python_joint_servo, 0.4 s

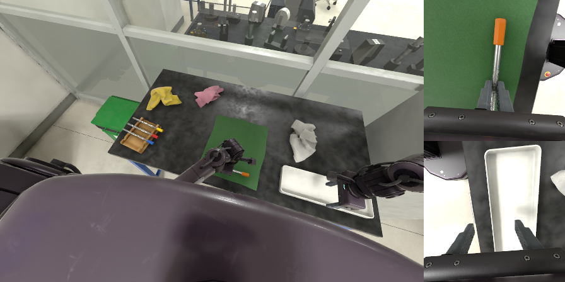R joints -49 110 7 116 -45 -6 36, 329 -388 933, 0 0 -100, 100 -4 0, 71. L joints -2 2 -35 91 -7 -88 -51, 367 6 827, 0 0 -100, -100 6 0, 9. Torso joints 866. Base. Head 15 62. Camera 116 14 1558, 45 12 -88, 26 -97 0
right.servo_j([-0.850, 1.919, 0.118, 2.032, -0.781, -0.100, 0.630])
right.gripper.move(0.071)
left.servo_j([-0.033, 0.029, -0.617, 1.588, -0.117, -1.542, -0.896])
left.gripper.move(0.009)
torso.move(0.866)
base.move(0.000, 0.000, 0.000)
head.move(0.261, 1.082)

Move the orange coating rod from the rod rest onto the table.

left.servo_j([-0.033, 0.030, -0.616, 1.580, -0.118, -1.531, -0.897])
left.gripper.move(0.007)
